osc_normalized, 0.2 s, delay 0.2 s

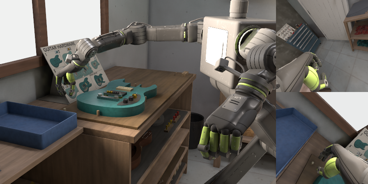R 670 -210 103, -1 0 -100, 81 -59 -1, 22, tips 15 28 124, 24 65 125, 6 65 125, -10 40 66, -22 39 60. L 364 578 185, 0 0 -100, -92 -39 0, 11, tips 17 -28 106, 17 -65 108, 7 -44 74, -10 -40 66, -21 -39 59. Base. Camera 652 1092 496, -21 -93 -29, -98 22 1

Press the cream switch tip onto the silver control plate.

[0.000, -0.003, -0.038, 0.000, 0.000, 0.000, 0.54, 0.000, 0.000, 0.000, 0.000, 0.000, 0.000, 0.000, 0.000, 0.000, 0.000, 0.000, 0.000, 0.000, 0.000, 0.000, -0.002, -0.001, 0.001, 0.000, 0.000, 0.000, 0.76, 0.000, 0.000, 0.000, 0.000, 0.000, 0.000, 0.000, 0.000, 0.000, 0.000, 0.000, 0.000, 0.000, 0.000, 0.000, 0.000, 0.000, 0.000]
